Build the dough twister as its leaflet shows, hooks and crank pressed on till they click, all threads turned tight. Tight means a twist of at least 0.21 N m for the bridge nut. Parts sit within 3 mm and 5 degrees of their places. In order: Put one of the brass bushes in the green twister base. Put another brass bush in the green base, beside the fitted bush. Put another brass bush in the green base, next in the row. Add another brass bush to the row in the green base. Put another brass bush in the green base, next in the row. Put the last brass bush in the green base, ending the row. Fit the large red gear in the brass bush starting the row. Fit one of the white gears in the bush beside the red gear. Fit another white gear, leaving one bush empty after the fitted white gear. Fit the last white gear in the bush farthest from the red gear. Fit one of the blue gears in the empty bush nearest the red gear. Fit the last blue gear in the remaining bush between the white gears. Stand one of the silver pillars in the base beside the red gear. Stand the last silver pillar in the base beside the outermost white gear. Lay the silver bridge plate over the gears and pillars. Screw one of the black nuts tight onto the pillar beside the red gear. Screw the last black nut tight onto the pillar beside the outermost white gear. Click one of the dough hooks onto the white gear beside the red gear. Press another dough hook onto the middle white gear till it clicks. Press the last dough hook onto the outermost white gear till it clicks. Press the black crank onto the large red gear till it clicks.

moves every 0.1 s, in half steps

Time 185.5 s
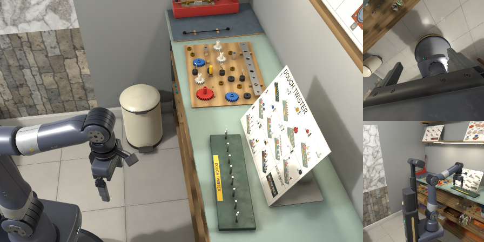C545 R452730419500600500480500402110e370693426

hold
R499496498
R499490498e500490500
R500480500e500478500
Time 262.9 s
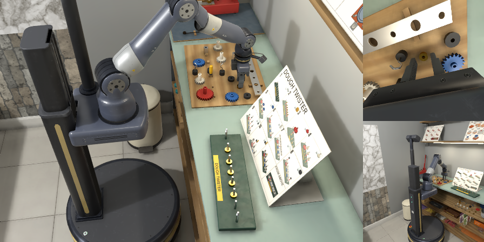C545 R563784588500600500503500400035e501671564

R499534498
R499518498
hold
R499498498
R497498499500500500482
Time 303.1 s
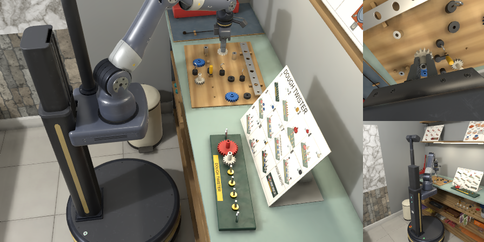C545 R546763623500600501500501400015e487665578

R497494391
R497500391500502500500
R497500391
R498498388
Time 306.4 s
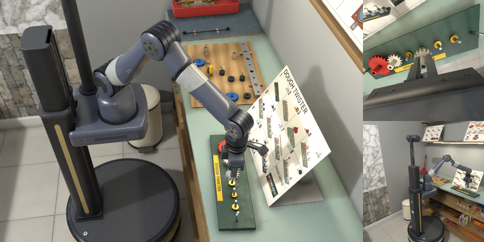C545 R543768454500600500495500400015e486664499

hold
hold
R499498503
R500498504
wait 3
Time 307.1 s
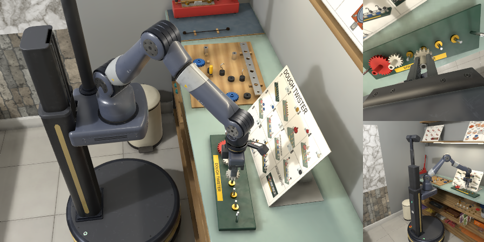C545 R543768455500600500495500400015e486664499

R498502501
R498506501502500499500
R500508500
R500508500
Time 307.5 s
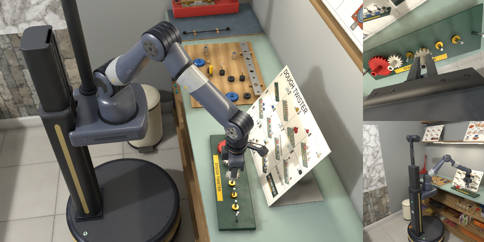C545 R543769455500600501495501400015e486664498

R498510501
R498510501
R498510501
R498510501
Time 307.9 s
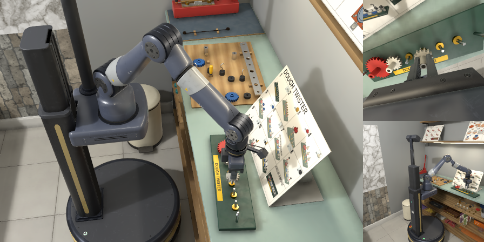C545 R543772455500600501495501400015e487665498

R498510501
R498508501
R498508501
R498510501
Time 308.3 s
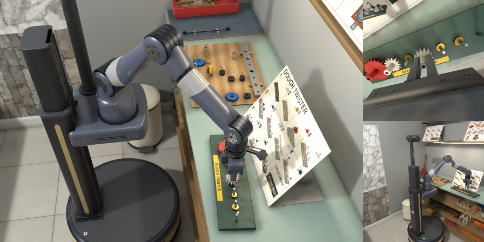C545 R543774455500600501495501400015e488666497

R498510501
R500510500
R500510500
R498510501
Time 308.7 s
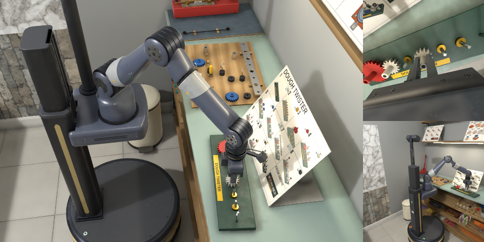C545 R543777455500600501495501400015e489667497

R498508501
R498508501
R498506501
hold
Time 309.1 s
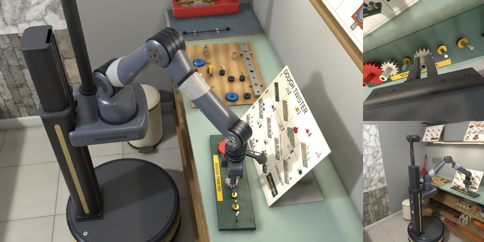C545 R543778455500600501495501400015e489668496

hold
hold
R500500500500500500510
hold
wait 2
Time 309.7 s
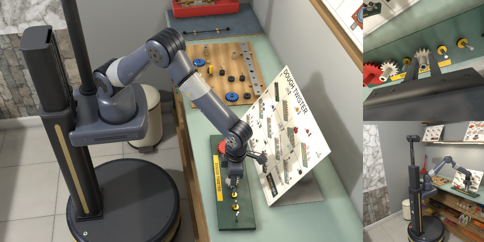C545 R543779455500600501495501400025e489668496

R498486501
R498464501
R497436506
R496414514499500498503
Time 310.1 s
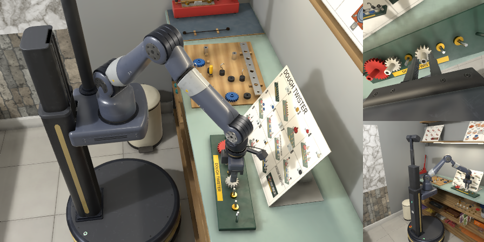C545 R543771455500600501495501400025e487665498

R492426539
R486462575
R481492599501498502500
R482502605
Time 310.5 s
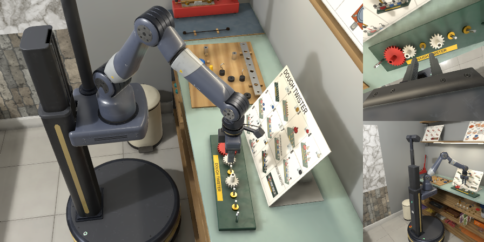C545 R541762469501600501496501400028e481656508

R482504605
R481506608500498500500
R480506606
R480506606502498499500
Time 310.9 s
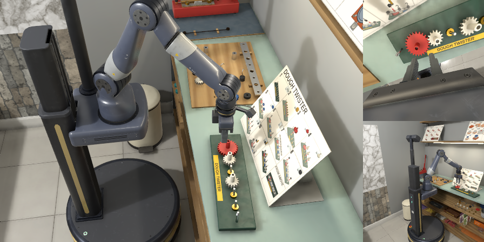C545 R537763493500600500497500400028e477650520

R479506604
R481506608502498499500
R483506607501498502500
R482506605501498502500
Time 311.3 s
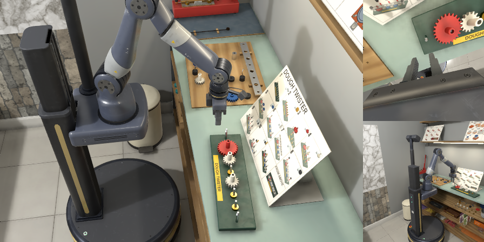C545 R533764516500600500499500400028e473646529

R481506603502498499500
R480506606502498499500
R480506606
R482506605501498502500
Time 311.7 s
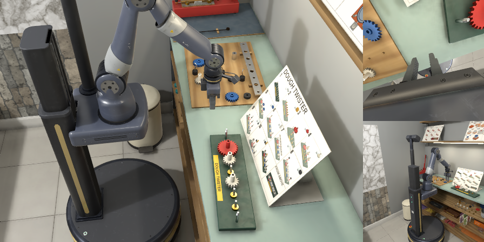C545 R529766539501600500500500400028e470645538

R482504605
R482504605502498499500
R482506605502498499500
R484506604
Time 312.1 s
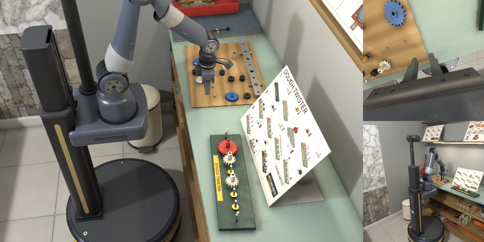C545 R525767562500600500501500400028e470645547

R485506606501498502500
R483506607501496502500
R482508605
R483512602502498499500
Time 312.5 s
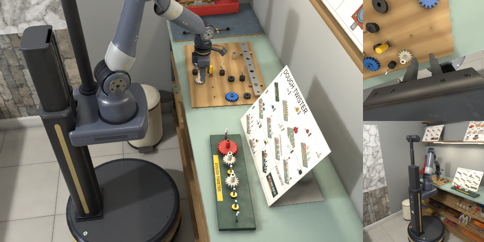C545 R521769585500600499503499400028e471647557

R487516586
R490520559
R496518533
R500508512
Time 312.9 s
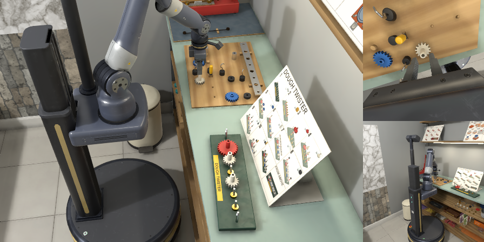C545 R519773599500600499503499400028e473650565

hold
hold
hold
hold
R500500496
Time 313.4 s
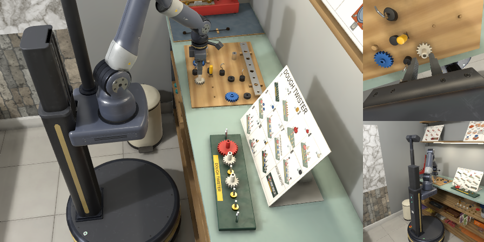C545 R519773599500600500504500400028e473650565

hold
hold
hold
R502510496
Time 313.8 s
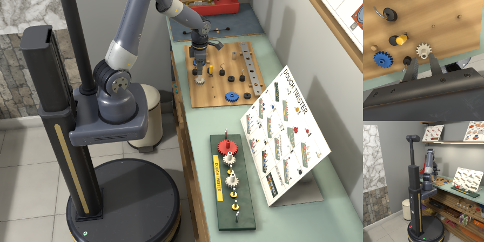C545 R519773599500600500504500400028e473651565

R503524494
R501536495
R501540497
R499536498
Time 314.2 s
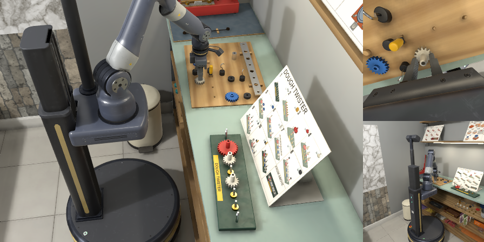C545 R520781598500600500504500400028e477654568

R499524498
R499512498
hold
hold
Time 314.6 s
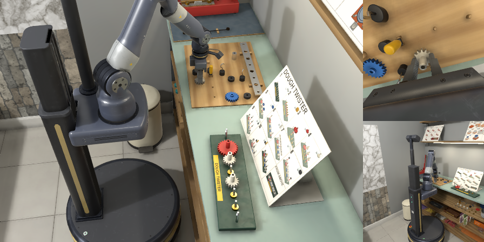C545 R519784598500600500504500400028e479655569

R500498500500498500483
hold
R499498498
hold
hold
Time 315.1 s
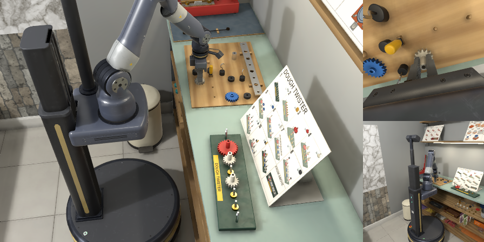C545 R519784598500600500504500400015e479655569

R499498498500500500496
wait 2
R499476498
R500450496
R501426481
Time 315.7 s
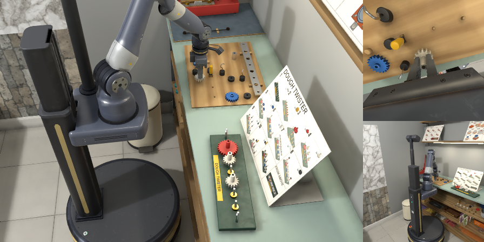C545 R520777598500600500504500400015e476653567

R504416463
R508436433
R511464408500498500500
R513484395
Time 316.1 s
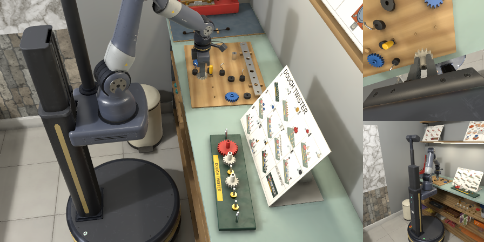C545 R522765582500600501505501400015e469646556

R514492393498498501500
R516498392498498501500
R514498393500498500500
R515496390499498498500
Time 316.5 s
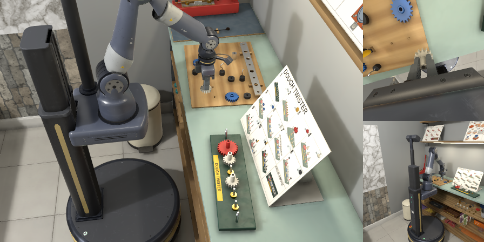C545 R525764559500600501507501400015e468644546

R514498393497498499500
R514498393498496501500
R516498392
R516498392
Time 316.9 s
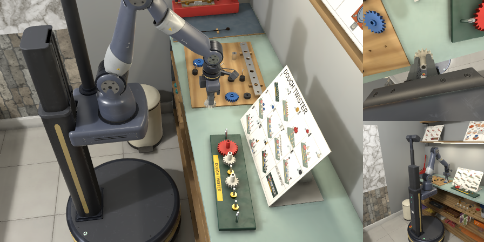C545 R528763536500600501509501400015e469644538

R514498393497498499500
R514496393
R515496394498498501500
R516496392500496500500
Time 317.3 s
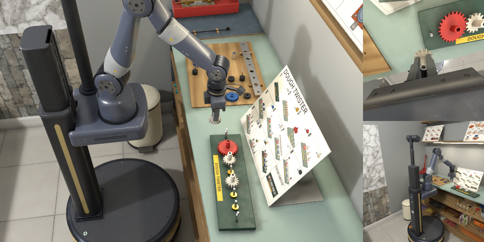C545 R532763513499600501510501401015e471645529

R516498392
R517498393497498499500
R516498392497498499500
R515496394
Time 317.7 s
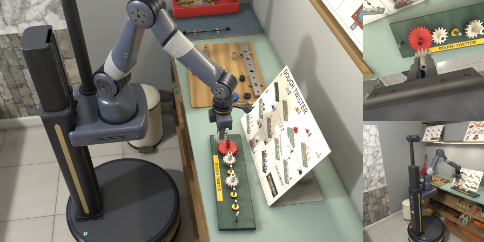C545 R535762489500600501512501401015e475649519

R515496394500498500500
R515496394
R515496394497498499500
R513496395497498499500
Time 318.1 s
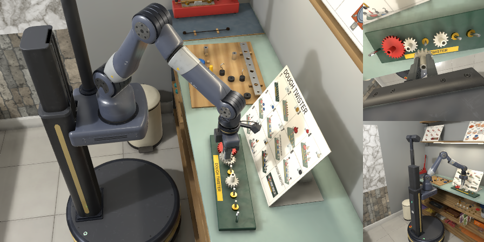C545 R539762466500600501514501401015e480655508

R513496395499498498500
R515498394500498500500
R515500394500496500500
R514510397
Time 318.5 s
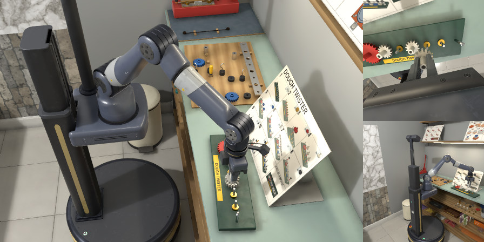C545 R542762443500600501516501401015e484665495

R513520407
R509528435
R503530466497498499500
R500520488
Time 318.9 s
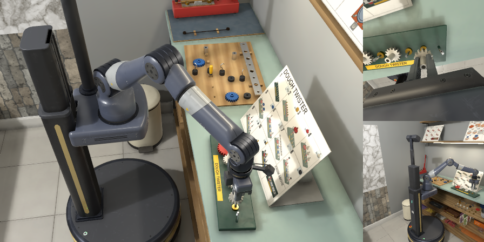C545 R544768430500600501517501401015e488675486

hold
hold
hold
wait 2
R499498505
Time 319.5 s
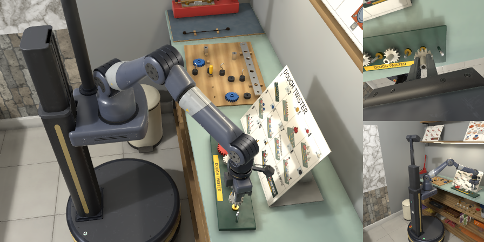C545 R544768430500600500517500401015e488676486

hold
hold
R498498501
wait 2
R498502501
R500506500
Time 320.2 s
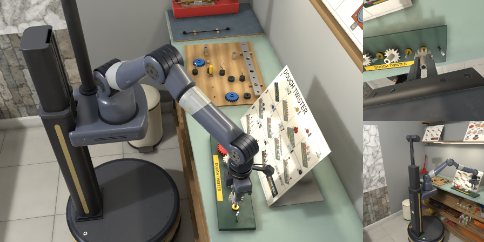C545 R544769431500600500517500401015e488676486

R500510500
R500510500
R498508501
R499508503
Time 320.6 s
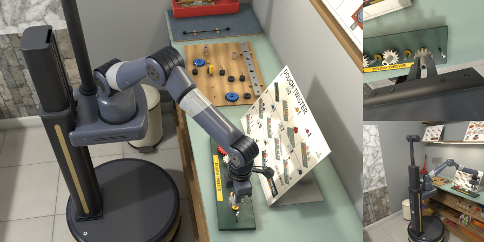C545 R544771431500600500517500401015e489677485

R498510501
R498510501
R498510501
R498510501
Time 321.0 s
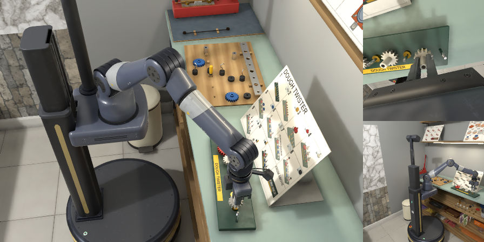C545 R544773431500600500517500401015e489678485

R498508501
R498508501
R498508501
R498508501
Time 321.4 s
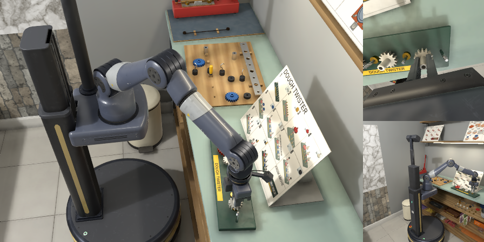C545 R544776431500600500517500401015e490679484

R498508501
R498510501
R500510500
R498508501
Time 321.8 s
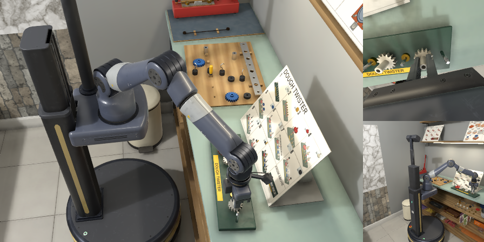C545 R544778431500600500517500401015e490680484

R498504501
hold
hold
hold
R498500501500500500511
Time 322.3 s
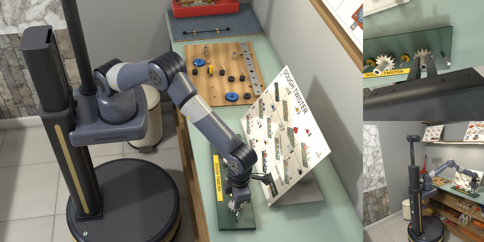C545 R544779431500600500517500401015e490680484

hold
hold
hold
R499486503
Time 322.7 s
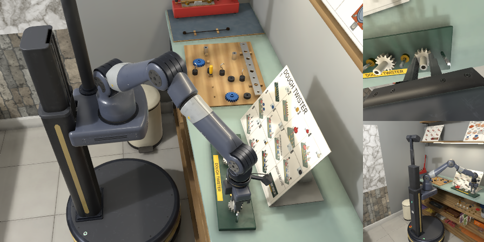C545 R544779431500600500517500401026e490680484

R499464503
R499440505
R498416513500500500503
R493422536500502500500
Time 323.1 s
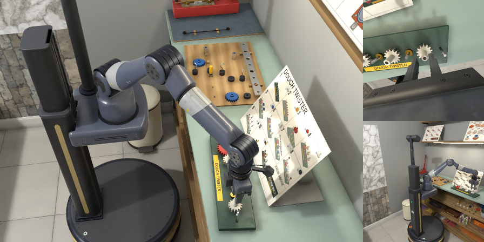C545 R544767432500600500517500401029e488675487

R489454573
R486486600500502500500
R487498609
R485502606502502499500
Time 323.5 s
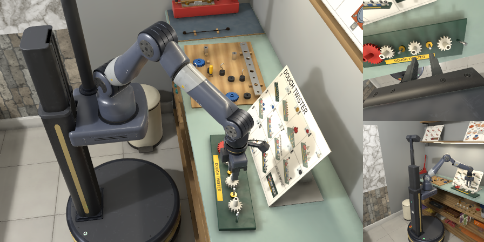C545 R542762451501600500515500401029e483662499

R486504607502504499500
R486504607
R486504607
R486504607501502502500
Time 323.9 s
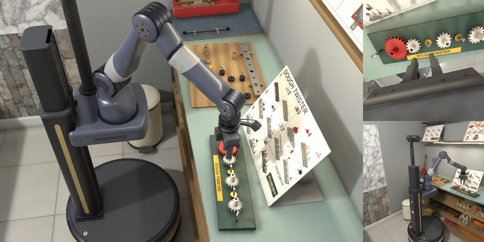C545 R539763474501600500514500401029e479654511

R486502607
R486502607502502499500
R485504606502502499500
R487504605500504500500
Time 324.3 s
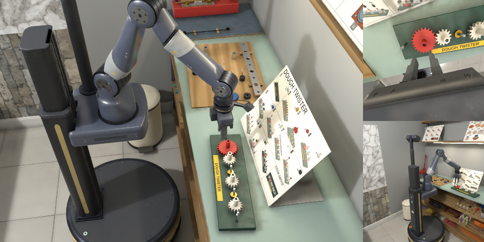C545 R536763497501600500512500401029e476649522

R488504606
R486502607502502499500
R485502606503502501500
R487502605
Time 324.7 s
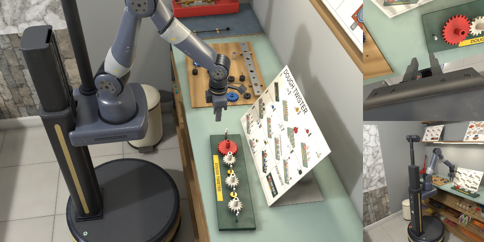C545 R533764521501600500510500400029e472646531

R488504606502502499500
R487504605
R488504606503502501500
R488504606501504502500
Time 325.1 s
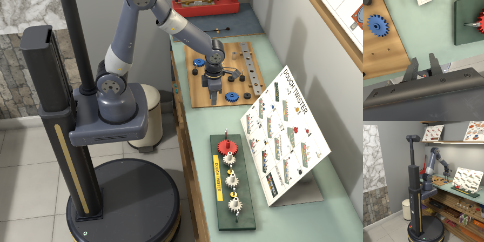C545 R530765544501600500508500400029e471645540

R487502605
R488502606502502499500
R488504606
R488504606503502501500
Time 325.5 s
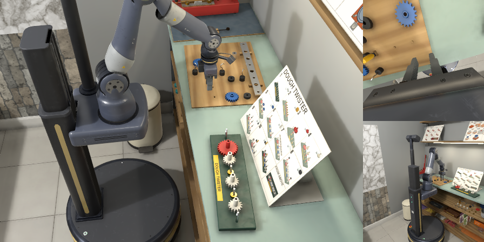C545 R527766567501600500506500400029e471646549

R488502606501502502500
R488502606501502502500
R488504606502502499500
R488502604502504499500
